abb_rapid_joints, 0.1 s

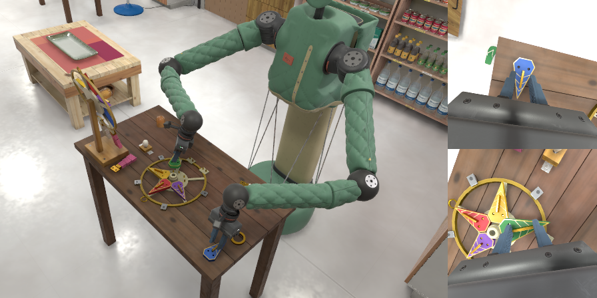R joints 65 30 -73 102 -129 104 109, 799 -90 79, 22 -23 -95, -72 -70 0, 42. L joints 56 42 -55 84 -128 81 35, 954 343 59, 34 1 -94, 3 -100 0, 27. Torso joints 681. Base. Camera 1505 830 1159, -55 -50 -66, -72 69 8
T_ROB_R: MoveAbsJ [64.6,30.4,-73.2,101.6,-129.1,103.9,109.2], vmax, fine, tool0;
T_ROB_R: g_MoveTo 42.0;
T_ROB_L: MoveAbsJ [56.4,41.7,-54.9,83.9,-127.5,80.5,35.0], vmax, fine, tool0;
T_ROB_L: g_MoveTo 27.4;
Set_torso [681.3];
Set_base [0.0,0.0,0.0];

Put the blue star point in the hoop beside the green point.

T_ROB_R: MoveAbsJ [65.3,28.9,-75.5,99.7,-127.8,103.6,115.8], vmax, fine, tool0;
T_ROB_R: g_MoveTo 38.4;
T_ROB_L: MoveAbsJ [56.3,41.7,-54.8,84.0,-127.3,80.6,35.0], vmax, fine, tool0;
